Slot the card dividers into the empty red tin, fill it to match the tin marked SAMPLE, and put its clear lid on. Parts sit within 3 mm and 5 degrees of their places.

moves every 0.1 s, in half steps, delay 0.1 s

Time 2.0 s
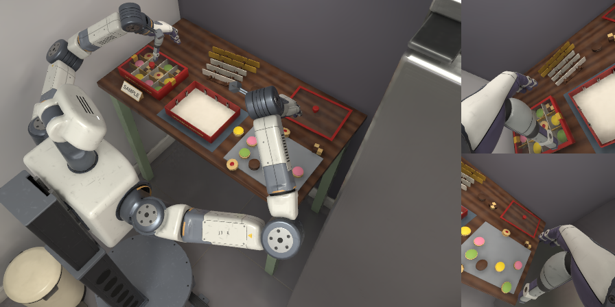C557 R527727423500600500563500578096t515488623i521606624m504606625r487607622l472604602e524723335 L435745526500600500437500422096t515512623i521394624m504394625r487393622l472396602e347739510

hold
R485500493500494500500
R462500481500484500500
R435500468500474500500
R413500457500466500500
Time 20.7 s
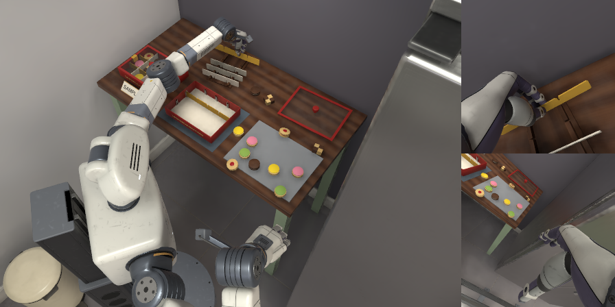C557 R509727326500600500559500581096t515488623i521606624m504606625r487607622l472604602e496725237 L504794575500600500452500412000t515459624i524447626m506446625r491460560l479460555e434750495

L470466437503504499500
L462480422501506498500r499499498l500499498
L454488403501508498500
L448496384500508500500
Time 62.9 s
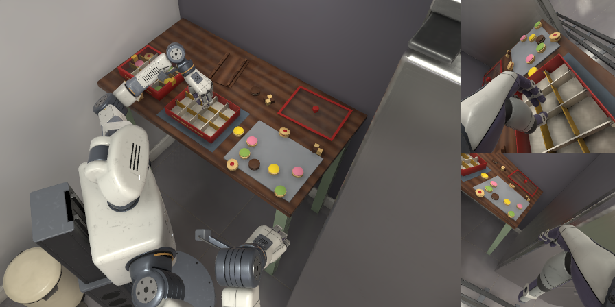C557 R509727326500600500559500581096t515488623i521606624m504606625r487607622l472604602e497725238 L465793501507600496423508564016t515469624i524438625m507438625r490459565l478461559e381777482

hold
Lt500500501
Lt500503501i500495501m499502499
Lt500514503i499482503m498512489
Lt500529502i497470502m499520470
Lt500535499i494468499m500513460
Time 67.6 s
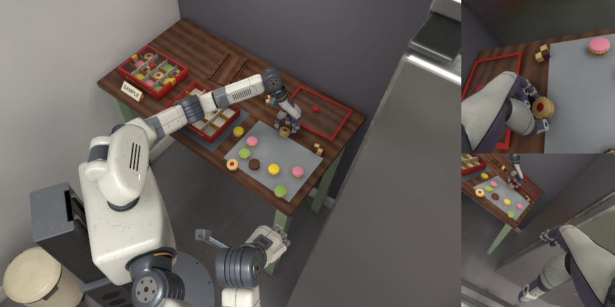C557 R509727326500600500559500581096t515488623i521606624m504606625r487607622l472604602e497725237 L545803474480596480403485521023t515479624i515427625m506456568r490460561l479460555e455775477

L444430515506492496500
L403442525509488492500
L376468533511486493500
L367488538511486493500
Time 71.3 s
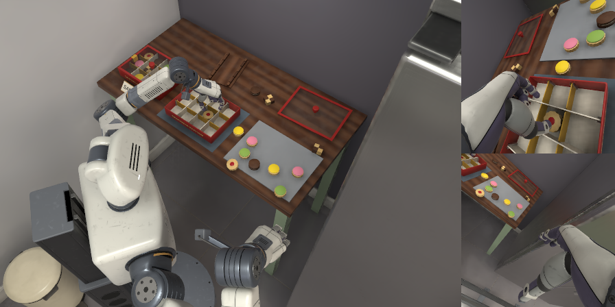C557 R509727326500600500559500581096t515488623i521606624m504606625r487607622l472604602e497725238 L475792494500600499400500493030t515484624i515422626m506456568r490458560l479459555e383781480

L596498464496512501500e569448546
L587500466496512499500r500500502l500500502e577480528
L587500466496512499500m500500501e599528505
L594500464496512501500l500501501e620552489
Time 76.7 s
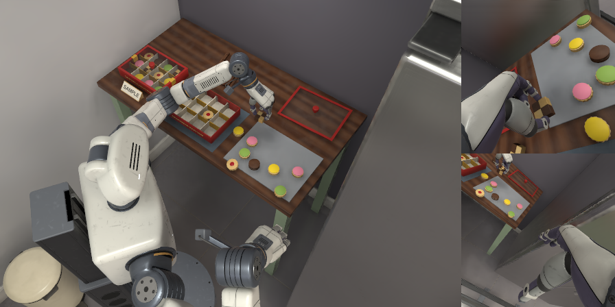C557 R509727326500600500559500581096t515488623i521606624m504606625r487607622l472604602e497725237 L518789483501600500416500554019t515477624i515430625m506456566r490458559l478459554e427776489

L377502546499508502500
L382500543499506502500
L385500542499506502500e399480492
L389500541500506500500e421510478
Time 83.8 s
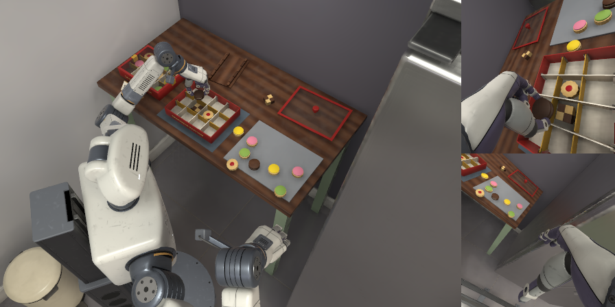C557 R509727326500600500559500581096t515488623i521606624m504606625r487607622l472604602e497725237 L459789510501600500400501497023t515480625i514428625m506455566r490459559l479459554e380787474

L406512471499492502500e438516438
L428520476499494502500e449510445
L454518485
L483510494
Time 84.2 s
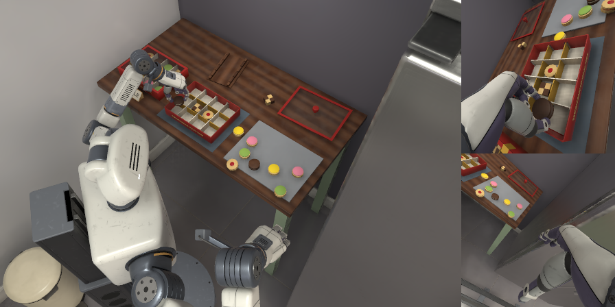C557 R509726326500600500559500581096t515488623i521606624m504606625r487607622l472604602e497725237 L440791504500600501400500491023t515480625i514428625m506455566r490459559l479459554e369792461

L497502501
hold
hold
L498510499
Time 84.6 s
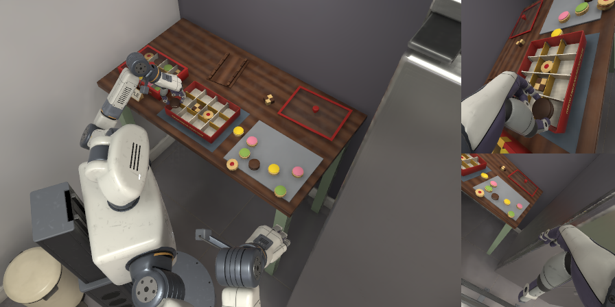C557 R509727326500600500559500581096t515488623i521606624m504606625r487607622l472604602e497725237 L438792503500600500400500490023t515480625i514428625m506455566r490459559l479459554e368793460

L501522498
L501532498
L500532500
L500522500
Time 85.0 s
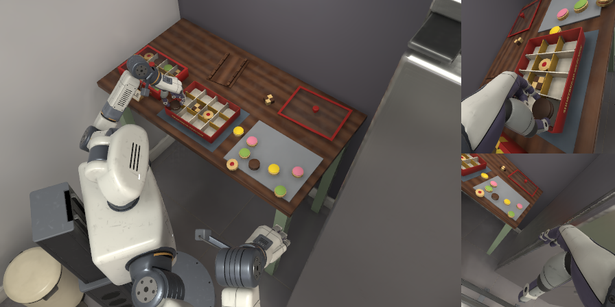C557 R509727326500600500559500581096t515488623i521606624m504606625r487607622l472604602e497725237 L438796503500600500400500490023t515480625i514428625m506455566r490459559l479459554e367795457

hold
hold
Lt500494499i501506499
L500498500t500497500i501503500
L500494500t500501500i500499500
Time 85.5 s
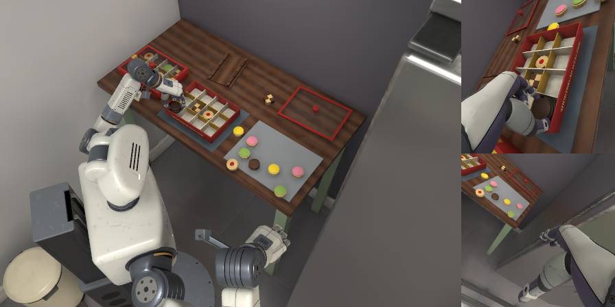C557 R509727326500600500559500581096t515488623i521606624m504606625r487607622l472604602e497725237 L438799503500600500400500490024t515480625i515428625m506455566r490459559l479459554e367796456

L503486499t500503500i500497500
L515470492t500504500i499496500
L533456482t500504500i500496500
L561464468t500502500i500497500m500501503r500500502l500500502
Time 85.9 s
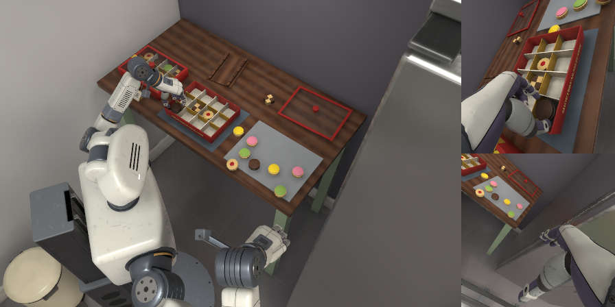C557 R509727326500600500559500581096t515488623i521606624m504606625r487607622l472604602e497725237 L439795503500600500400500490028t514483625i515425626m506455566r490459559l479459554e368795458

L584480456m500501505r500500503l500500503
L594492451m500500506r500500504
L594498451m500500504
L596500452t501500500m500500503r500500502l500500502
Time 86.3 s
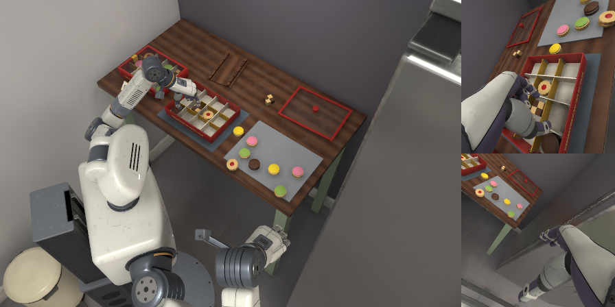C557 R509727326500600500559500581096t515488623i521606624m504606625r487607622l472604602e497725237 L455790494499600500400499490031t514485625i514422626m506456571r490459562l478459556e373791466

L596500452r500500502
L597500450l500501501
L597500450
L597500450498500499500r500501501l500501501
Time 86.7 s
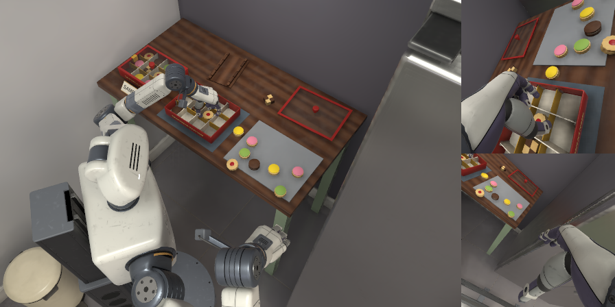C557 R509727326500600500559500581096t515488623i521606624m504606625r487607622l472604602e497725237 L475790483499600500400499490031t515485625i514422626m506456574r490459565l478460558e382785477

L597500450
L593500453e587468541
L593500455l501500501e603504519
L593508453e613532497
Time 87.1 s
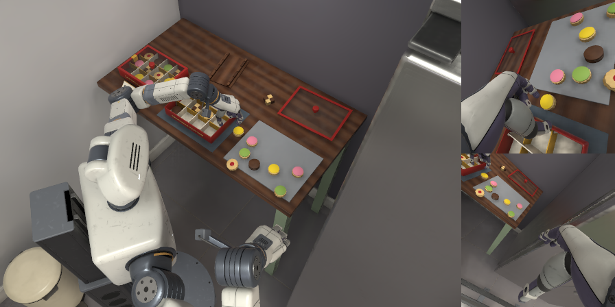C557 R509727326500600500559500581096t515488623i521606624m504606625r487607622l472604602e497725238 L494790473498600500400498490031t515485625i515422626m506456574r490460566l478461559e397775489

L589520454
L562540466
L531554483
L510542495500498500500
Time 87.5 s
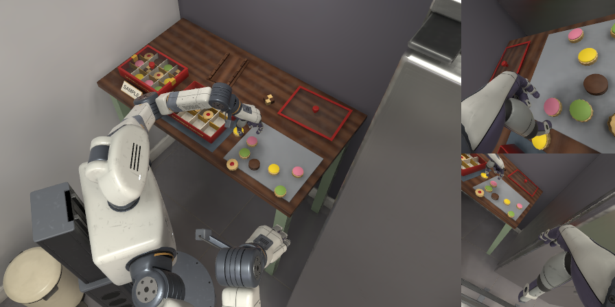C557 R509727326500600500559500581096t515488623i521606624m504606625r487607622l472604602e497725238 L512795464499600500400499490031t515485625i515422626m506456574r490460566l479461560e417782486

hold
hold
L500500500
L500502500t500495500i501505500
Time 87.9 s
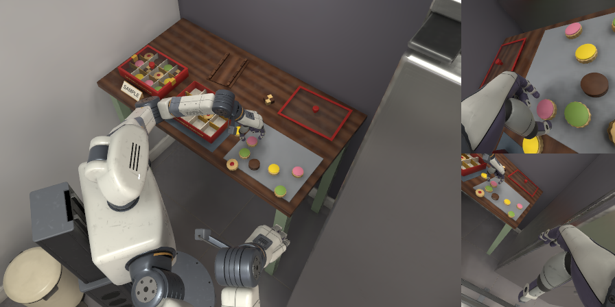C557 R509727326500600500559500581096t515488623i521606624m504606625r487607622l472604602e497725238 L513800463498600500401498490031t515485625i515422626m506456574r490460566l479461560e417784485

L500512500501500498500i501506500
L500524500501500496500t500495500i500506500
L500520500t500495500i500506500
L500506500t500499500i500502500
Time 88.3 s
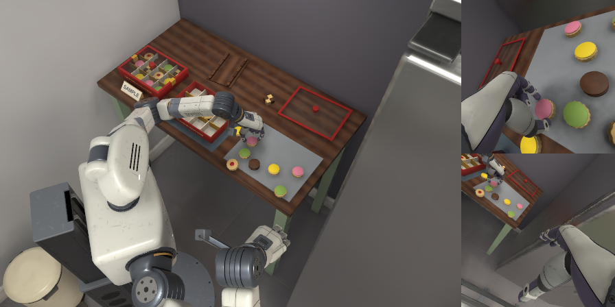C557 R509727326500600500559500581096t515488623i521606624m504606625r487607622l472604602e497725237 L513802463500600500401500490025t515481625i515427626m506456574r490460566l479461560e416785484

Lt500495499i501506499m500500499r500500499l500500499
Lt500494499m500500497r500500497l500500497
Lt500492499i500508499
Lm500500497r500500497l500500497
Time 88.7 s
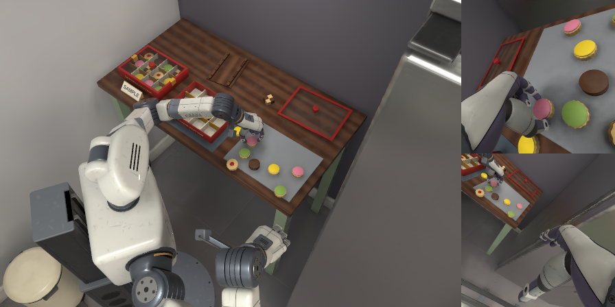C557 R509727326500600500559500581096t515488623i521606624m504606625r487607622l472604602e497725237 L513803463500600500401500490023t515480625i515428626m507456572r490460564l479460558e415785484

L500498500m500500497r500500497
L500492500t500493499m500500497l500499498
L497468503
L491440508m500500498r500499499l500499498
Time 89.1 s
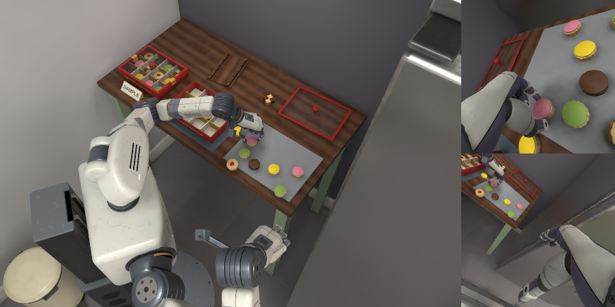C557 R509727326500600500559500581096t515488623i521606624m504606625r487607622l472604602e497725237 L513802463500600500401500490023t515480625i514428626m507456568r490460561l478460555e415785484

L469434523
L443448544
L424470559r499499499
L416486563e392452509
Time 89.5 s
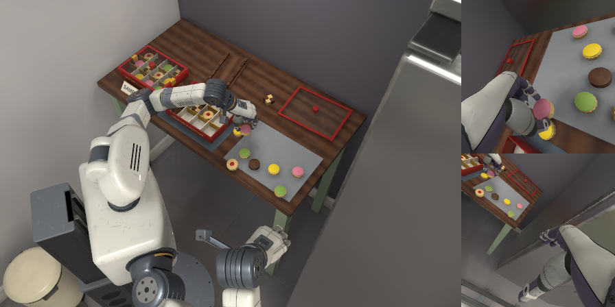C557 R509727326500600500559500581096t515488623i521606624m504606625r487607622l472604602e497725237 L507791468500600500401500489023t515480625i514428626m507456567r490459560l478459554e411778488

L415496565e396476491
L418498563e415510472
L418500563e433538459
L415500567
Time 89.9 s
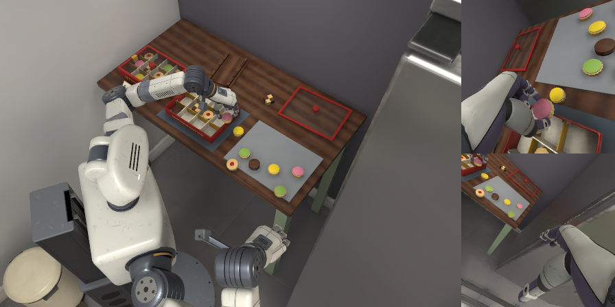C557 R509727326500600500559500581096t515488623i521606624m504606625r487607622l472604602e497725237 L487789483501600500401501490023t515480625i514428626m507456567r490458559l478459554e390773487

L415502567
L415502567
L415502565
L417502565
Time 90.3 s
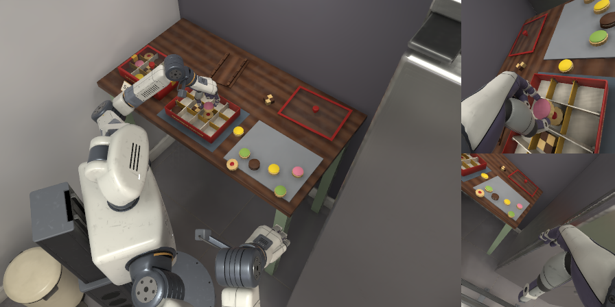C557 R509727326500600500559500581096t515488623i521606624m504606625r487607622l472604602e497725237 L469789497501600500401501490023t515480625i514428626m507456567r490458559l478459554e379783478

L417502565
L418504563
L430510553
L449518540
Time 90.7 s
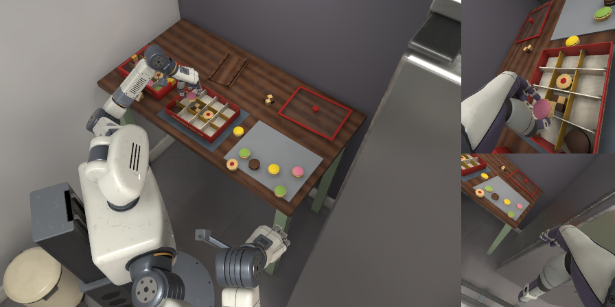C557 R509727326500600500559500581096t515488623i521606624m504606625r487607622l472604602e497725237 L452790511501600500401501490023t515480625i514428626m507456567r490458559l478459554e374786472

L472516522
hold
hold
L500500500
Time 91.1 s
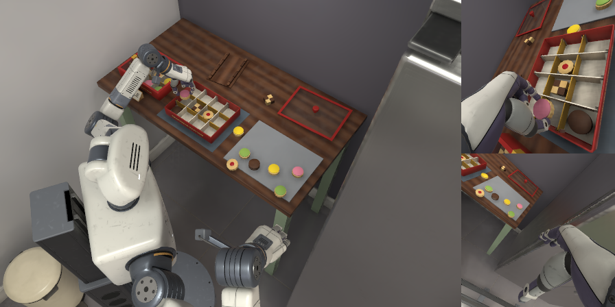C557 R509727326500600500559500581096t515488623i521606624m504606625r487607622l472604602e497725237 L447792515500600500401500490023t515480625i514428626m507456567r490458559l478459554e372788469

hold
L502512501
L504524501
L502528501
L500528500
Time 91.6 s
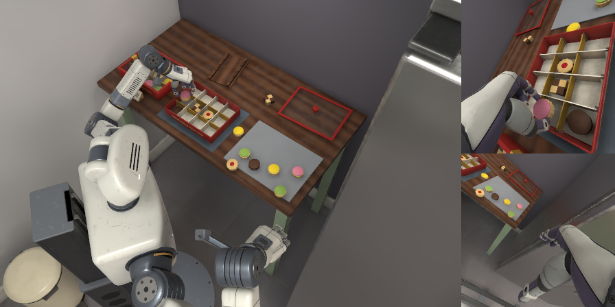C557 R509727326500600500559500581096t515488623i521606624m504606625r487607622l472604602e497725237 L447794515500600500401500490023t515480625i514428626m507456567r490458559l478459554e372788469

L500518500
hold
hold
Lt499495499i501506499
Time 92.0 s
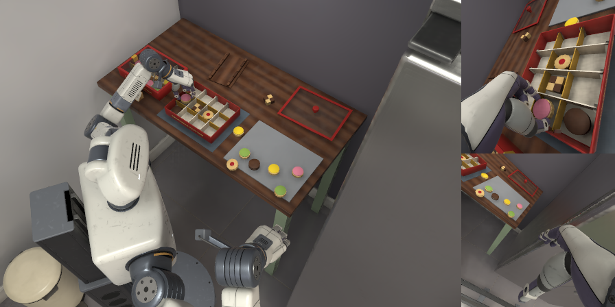C557 R509727326500600500559500581096t515488623i521606624m504606625r487607622l472604602e497725237 L447798515500600500401500490023t515480625i514428626m507456567r490458559l478459554e372790467

L500498500t500498500i501502500
L500494500t500501500i500499500
L500488500t501503500i500497500
L500484500t501505500i500495500
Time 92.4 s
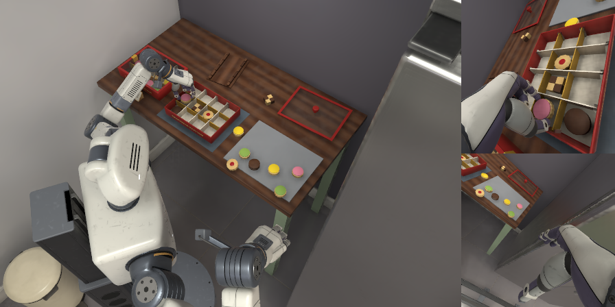C557 R509727326500600500559500581096t515488623i521606624m504606625r487607622l472604602e497725237 L447798515500600500401500490024t514481625i515427626m507456567r490458559l478459554e372790467

L500482500t500505500i500493500m500500503r500500502l500501502
L500488500t500502500i500496500m500500505r500501505l501502503
Lm500500505
Lt500499500i500501500m500500504r500501503l501501503
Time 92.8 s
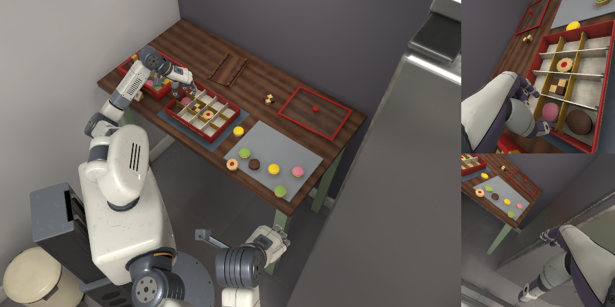C557 R509727326500600500559500581096t515488623i521606624m504606625r487607622l472604602e497725237 L447795515500600500401500490032t515486625i515421626m507456570r490459562l478460555e372788468

Lr500500502
R500498500 L500500500r500500502
R500490500e500490500 L500490500l500500501e498488499
R500474500e500474500 L500474500l500500501e498472499
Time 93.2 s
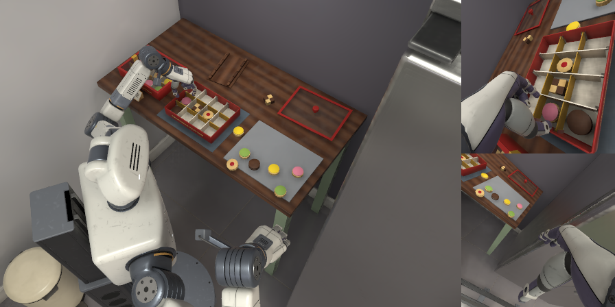C557 R509727326500600500559500581096t515488623i521606624m504606625r487607622l472604602e497725238 L447795515500600500401500490031t515485625i515421626m507457573r490460565l479461558e372788468

R500458500e500458500 L500458500i500500499e499458502
R500448500e503452503 L500448500e501454504
R500448500e505454504 L500448500m500500501e501454504
R500458500e502458501 L500456500e500458500
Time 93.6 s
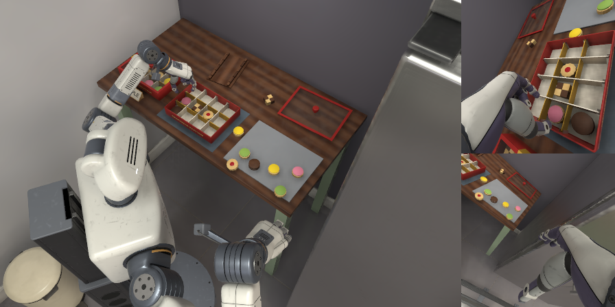C557 R509718326500600500559500581096t515488623i521606624m504606625r487607622l472604602e497717238 L447786515500600500401500490031t515485625i515422625m507457574r490460566l478461559e372781469

R500464500e497460497 L500464500e499460497
R500476500e494468494 L500476500e498468493
hold
hold
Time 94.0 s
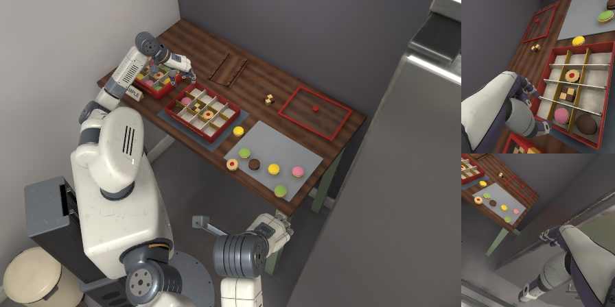C557 R509710326500600500559500581096t515488623i521606624m504606625r487607622l472604602e497709238 L447778515500600500401500490031t515485625i515421625m507457574r490460566l478461559e372772469

hold
hold
hold
L525504481
